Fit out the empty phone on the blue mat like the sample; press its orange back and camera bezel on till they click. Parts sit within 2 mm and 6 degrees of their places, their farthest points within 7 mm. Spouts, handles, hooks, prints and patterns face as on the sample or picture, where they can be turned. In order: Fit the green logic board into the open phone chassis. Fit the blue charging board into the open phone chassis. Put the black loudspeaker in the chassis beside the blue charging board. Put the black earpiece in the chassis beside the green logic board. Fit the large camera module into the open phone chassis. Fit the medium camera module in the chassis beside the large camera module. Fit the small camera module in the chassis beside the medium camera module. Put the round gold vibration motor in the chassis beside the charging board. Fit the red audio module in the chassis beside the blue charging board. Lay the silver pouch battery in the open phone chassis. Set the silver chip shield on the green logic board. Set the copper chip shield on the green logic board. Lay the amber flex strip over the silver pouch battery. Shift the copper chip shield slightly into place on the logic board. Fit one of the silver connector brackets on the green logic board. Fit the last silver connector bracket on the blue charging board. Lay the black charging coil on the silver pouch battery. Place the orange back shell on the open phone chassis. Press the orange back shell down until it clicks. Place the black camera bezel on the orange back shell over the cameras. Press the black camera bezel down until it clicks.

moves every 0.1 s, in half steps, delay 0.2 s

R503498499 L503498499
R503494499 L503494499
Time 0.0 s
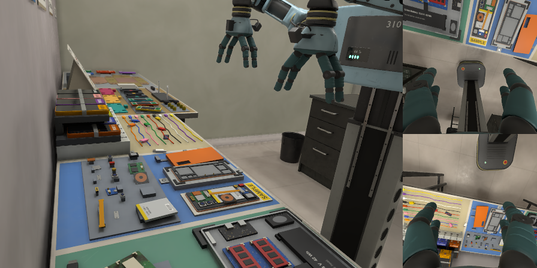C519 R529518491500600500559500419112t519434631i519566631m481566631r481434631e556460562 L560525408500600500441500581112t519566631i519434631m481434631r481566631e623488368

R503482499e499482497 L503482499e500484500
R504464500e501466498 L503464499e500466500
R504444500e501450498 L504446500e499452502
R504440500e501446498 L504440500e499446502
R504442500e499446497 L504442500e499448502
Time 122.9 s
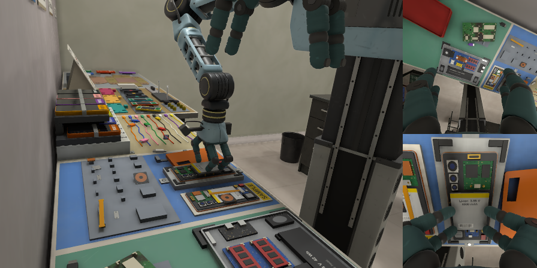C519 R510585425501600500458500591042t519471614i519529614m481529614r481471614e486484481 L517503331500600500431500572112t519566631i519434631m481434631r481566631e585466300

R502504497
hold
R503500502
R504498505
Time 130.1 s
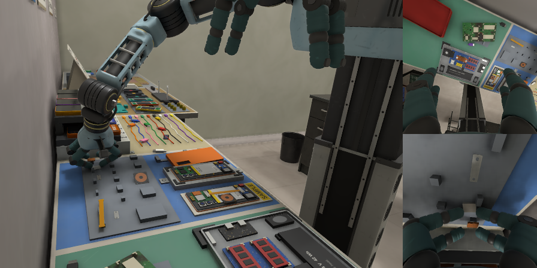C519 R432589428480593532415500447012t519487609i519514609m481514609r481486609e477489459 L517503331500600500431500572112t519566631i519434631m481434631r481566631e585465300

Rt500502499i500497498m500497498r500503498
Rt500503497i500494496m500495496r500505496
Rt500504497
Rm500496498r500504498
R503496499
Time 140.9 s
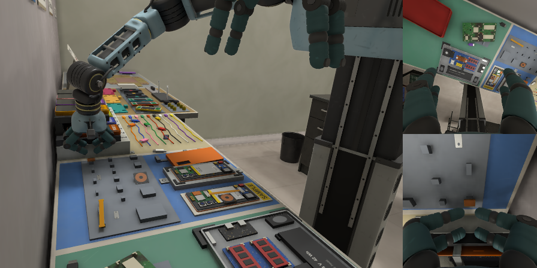C519 R427584434490597523408500460014t519485609i519515609m481515609r481485609e478485465 L517503331500600500431500572112t519566631i519434631m481434631r481566631e585465300

R503498502500500500500
hold
hold
hold
R503502499t500498500i500502500m500502500r500498500
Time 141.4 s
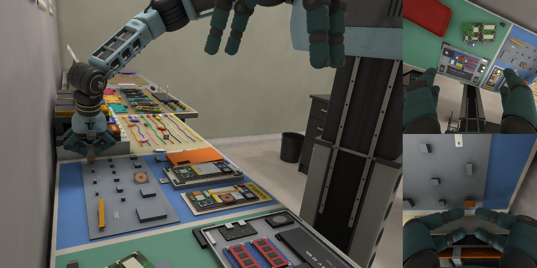C519 R427584434490597524408500460014t519485609i519515609m481515609r481485609e478485465 L517503331500600500431500572112t519566631i519434631m481434631r481566631e585465300

R504508500
R504514500
R504516500
R503514499500498500500
R503510499
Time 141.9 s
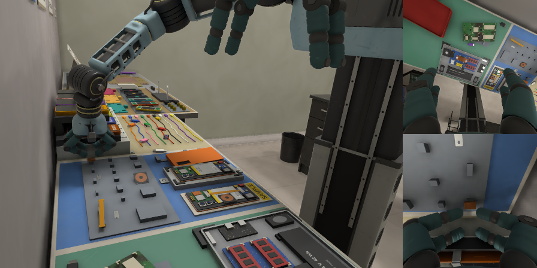C519 R428586435490597524408500460018t519483609i519517609m481517609r481483609e478486464 L517503331500600500431500572112t519566631i519434631m481434631r481566631e585465300

hold
hold
hold
R503498499t500505500i500495500m500495500r500505500
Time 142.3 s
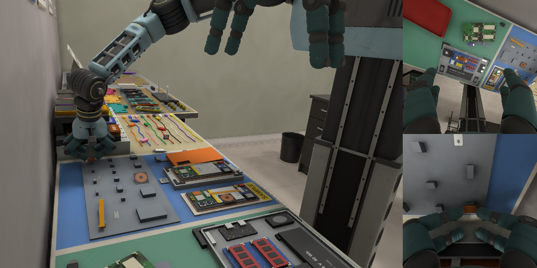C519 R428587434490597523409500459018t519483609i519517609m481517609r481483609e478487463 L517503331500600500431500572112t519566631i519434631m481434631r481566631e585465300

hold
Rt500505500m500495500r500505500
Rt500501500i500499500m500499500r500501500
Rt500502499i500497499m500498499r500502499
Rt500503497i500495496m500496497r500504497
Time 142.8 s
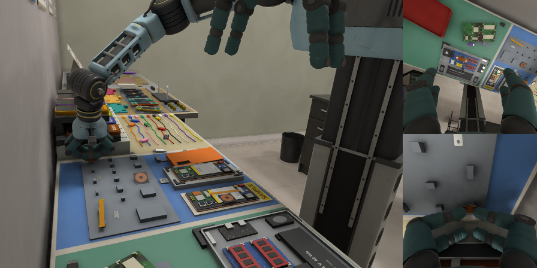C519 R428587434490597523409500459010t519488609i519513609m481512609r481488609e478487463 L517503331500600500431500572112t519566631i519434631m481434631r481566631e585465300

Ri500494496m500495497r500505497
Rt500504498i500493496
Rt500504498
R503490499
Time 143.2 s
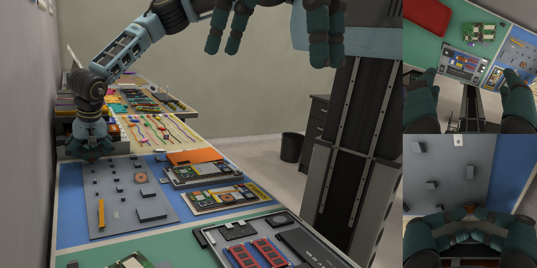C519 R428587434490597523409500459010t519488609i519513609m481508606r481492606e478487463 L517503331500600500431500572112t519566631i519434631m481434631r481566631e585465300

R504480500500502500500
R504472500500508500500
R507470499500516500500
R516472495500526500500
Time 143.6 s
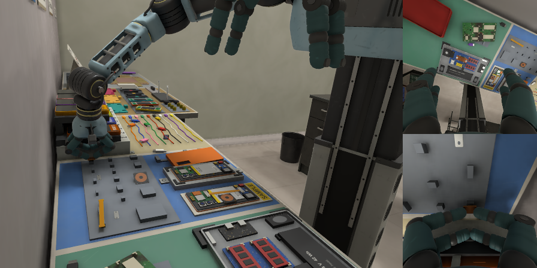C519 R428586434490597523409500459009t519488609i519513609m481508606r481493606e478487464 L516503331500600500431500572112t519566631i519434631m481434631r481566631e585465300

R525474493500536500500
R535478490500542500500
R540482490500546500500
R544488488500548500500
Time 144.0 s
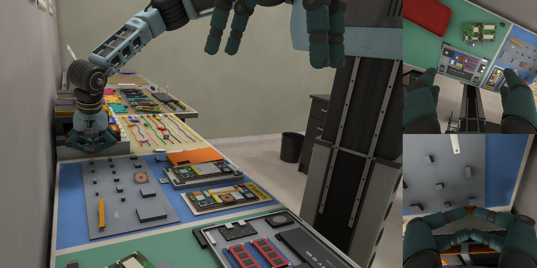C519 R430581434493597525403500474009t519488609i519513609m481508606r481493606e478485466 L517503331500600500431500572112t519566631i519434631m481434631r481566631e585465300

R543492490500550500500
R541496489501550498500
R540496490500550500500
R540498490500550500500
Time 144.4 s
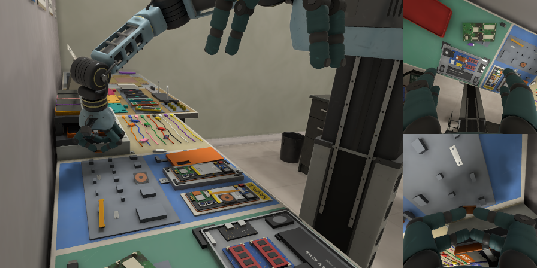C519 R438580432501597525400500505009t519488609i519513609m481508606r481493606e478484467 L517503331500600500431500572112t519566631i519434631m481434631r481566631e585465300

R540498490500550500500
R538498489500548500500
R537498491501548498500
R535498490501548498500
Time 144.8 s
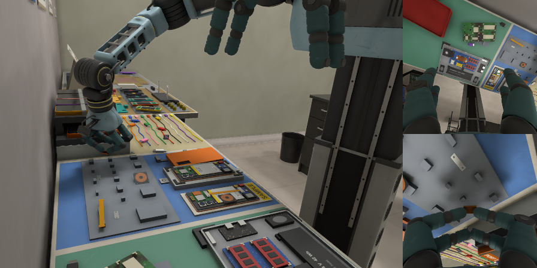C519 R444580430508597524406500533009t519488609i519513609m481508606r481493606e478484468 L517503331500600500431500572112t519566631i519434631m481434631r481566631e585465300

R537498491500550500500
R535498490500550500500e502494505
R535498490500550500500e500490504
R534498492500548500500e502492508
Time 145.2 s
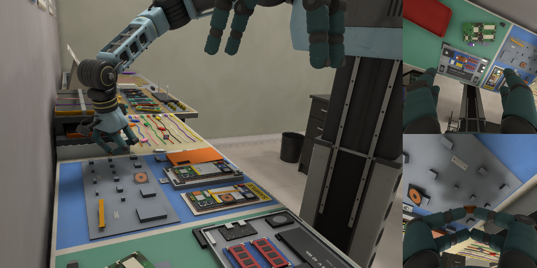C519 R450580429515597521419500558009t519488609i519513609m481508606r481493606e479484469 L516503331500600500431500572112t519566631i519434631m481434631r481566631e585465300

R534498492500548500500
R536498493498548499500
R534498492500550500500
R536498493500550500500
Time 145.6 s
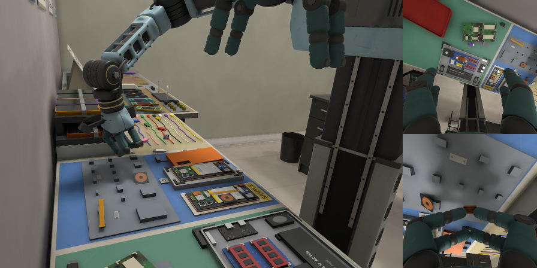C519 R455580427519597517435500576009t519488609i519513609m481508606r481493606e479483470 L517503331500600500431500572112t519566631i519434631m481434631r481566631e585465300

R534498492500548500500
R534498492498548499500
R534498492498548499500
R536498493500550500500
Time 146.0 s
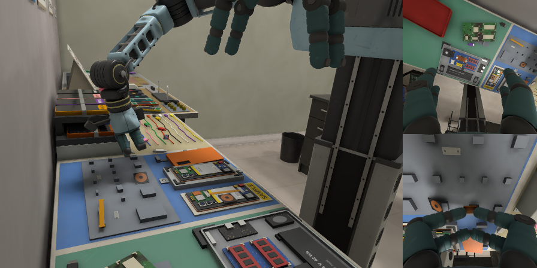C519 R460580426523597511460500591009t519488609i519513609m481508606r481493606e480482473 L517503331500600500431500572112t519566631i519434631m481434631r481566631e585465300

R536498493500550500500
R536498493500550500500
R534498492500548500500
R537498491500548500500
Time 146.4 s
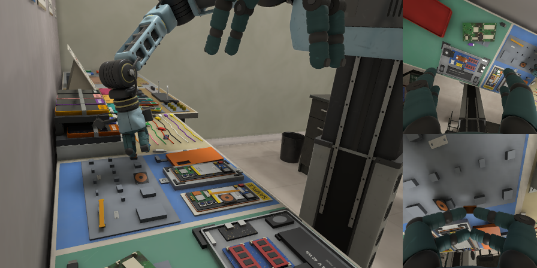C519 R466580424525597502491500600009t519488609i519513609m481508606r481493606e482480477 L517503331500600500431500572112t519566631i519434631m481434631r481566631e585465300

R537498491499548497500
R537498491499548497500
R537500491498550499500
R537498491500550500500
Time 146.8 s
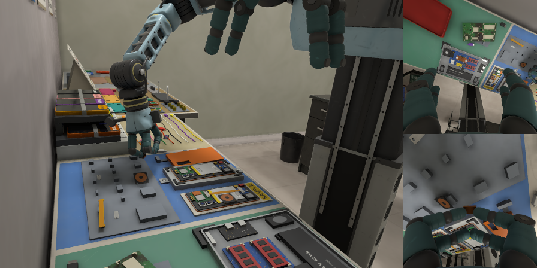C519 R472580423526597495519500598009t519488609i519513609m481508606r481493606e484479480 L517503331500600500431500572112t519566631i519434631m481434631r481566631e585465300

R539498492500550500500
R540498490500548500500i500493495
R540498490500548500500
R543500490500548500500
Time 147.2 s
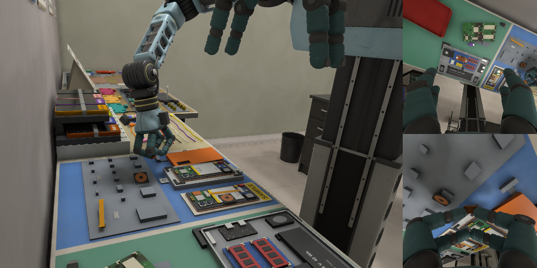C519 R478579421523597488546500589009t519488609i519513609m481508606r481493606e485477483 L517503331500600500431500572112t519566631i519434631m481434631r481566631e585465300

R542500491500548500500
R544500491498550499500
R543500490498546499500
R532500493500534500500
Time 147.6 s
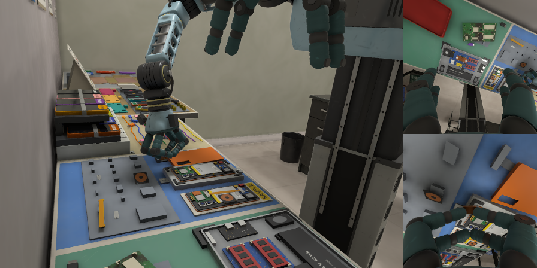C519 R484580420519597482569500573009t519488609i519513609m481508606r481493606e487475485 L517503331500600500431500572112t519566631i519434631m481434631r481566631e585465300

R519498495500518500500
hold
R504498500
hold
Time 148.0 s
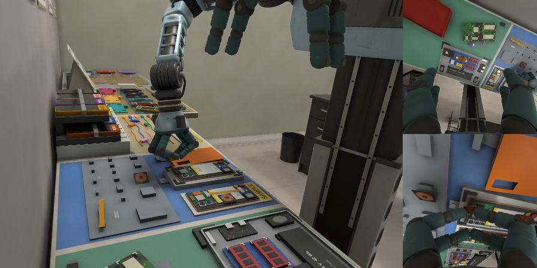C519 R488580419516597479579500562009t519488609i519513609m481508606r481493606e487475486 L517503331500600500431500572112t519566631i519434631m481434631r481566631e585465300

hold
R515502497500514500500
R529506493500528500500
R537510491500536500500
R533512491500534500500
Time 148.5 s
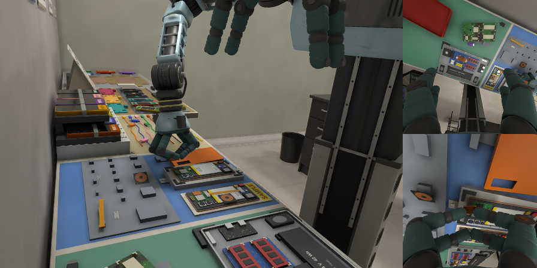C519 R490580418515596478582500557009t519488609i519513609m481508606r481493606e487475486 L517503331500600500431500572112t519566631i519434631m481434631r481566631e585465300

R522516494500524500500
R511518497
hold
hold
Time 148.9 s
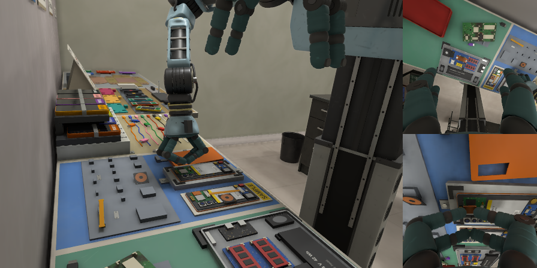C519 R494583417511596476590500543009t519488609i519513609m481508606r481493606e487477486 L517503331500600500431500572112t519566631i519434631m481434631r481566631e585465300

hold
hold
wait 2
Rt500503499i500492494
hold
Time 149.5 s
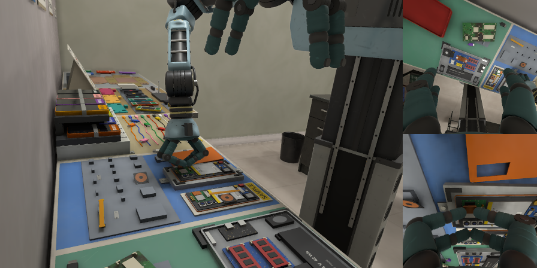C519 R494584417511596476590500543009t519488609i519513609m481508606r481493606e487477485 L517503331500600500431500572112t519566631i519434631m481434631r481566631e585465300

hold
R502502501
R501504503t500505497i500494496
R501506503
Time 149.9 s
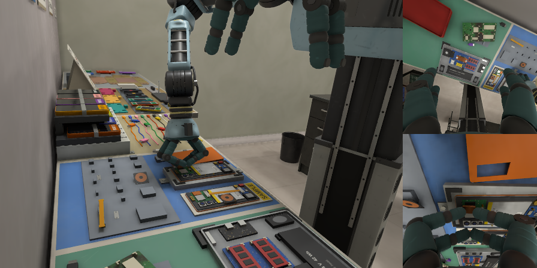C519 R494584417511596476590500543009t519487611i519512608m481508606r481493606e487477485 L517503331500600500431500572112t519566631i519434631m481434631r481566631e585465300

hold
R502504501498502499500
R502506501
R503506502t500505496i500495497
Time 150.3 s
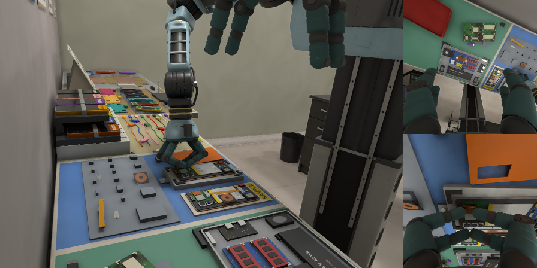C519 R493585418511596476590500543009t519486611i519512608m481508606r481493606e487478485 L517503331500600500431500572112t519566631i519434631m481434631r481566631e585465300

R504506500
R503508499
R503508499
R502510501
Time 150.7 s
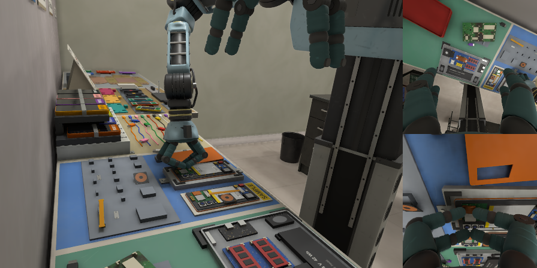C519 R493586418512596475591500542009t519487610i519512608m481508606r481493606e487478485 L517503331500600500431500572112t519566631i519434631m481434631r481566631e585465300

R502512501
R502514501
R503516502i500495499
R503516502
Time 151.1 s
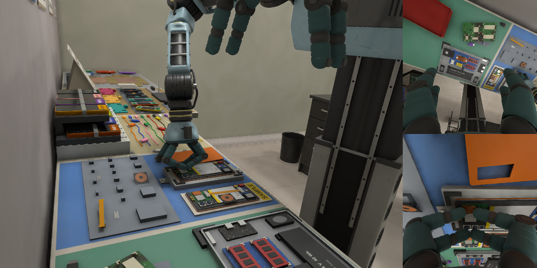C519 R493586418511596476591500542010t519487609i519512607m481508606r481493606e487479485 L517503331500600500431500572112t519566631i519434631m481434631r481566631e585465300

hold
R503510502
R503504502
R503502502
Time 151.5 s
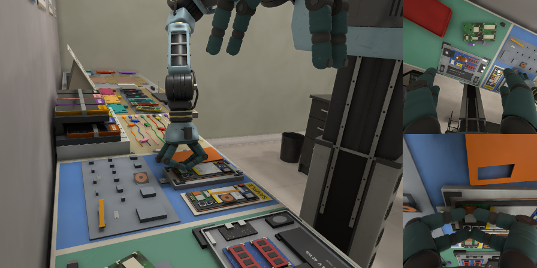C519 R493586417511597476591500542010t519487608i519513606m481508606r481493606e487479484 L517503330500600500431500572112t519566631i519434631m481434631r481566631e585466300

R503500502
R503500502
hold
hold
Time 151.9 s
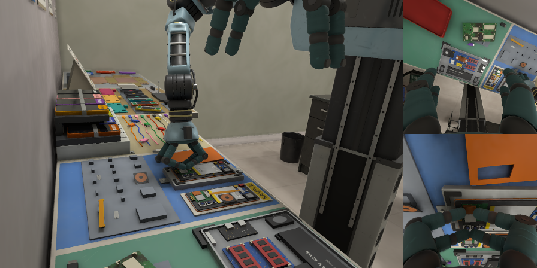C519 R493586418511596476591500542010t519487609i519512607m481508606r481493606e487478485 L517503331500600500431500572112t519566631i519434631m481434631r481566631e585466300

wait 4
Rt500503499i500497499
Rt500499500i500500499
Rt500498500i500502500m500502500r500498500
Rt500497500i500503500m500503500r500497500
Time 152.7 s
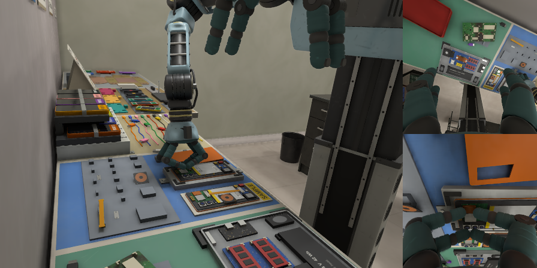C519 R493586418512596476591500542010t519487609i519512608m481508606r481493606e487478485 L517503331500600500431500572112t519566631i519434631m481434631r481566631e585465300

hold
hold
R503494499
R503486499i500499500
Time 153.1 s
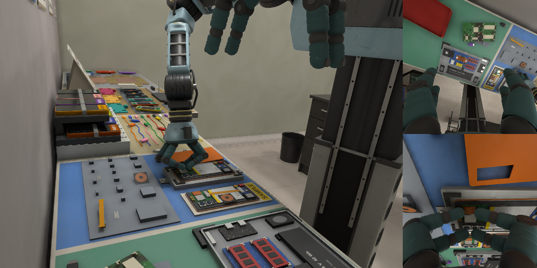C519 R493586418512596476591500542014t519484609i519515607m481510606r481490606e487478485 L517503331500600500431500572112t519566631i519434631m481434631r481566631e585465300

R497476494502500501500
R488466484503500502500t500501500i500499501m500503502r500497502
R474466465505500503500i500500501m500504502r500496502
R456472443507500504500i500501501m500504502r500496502
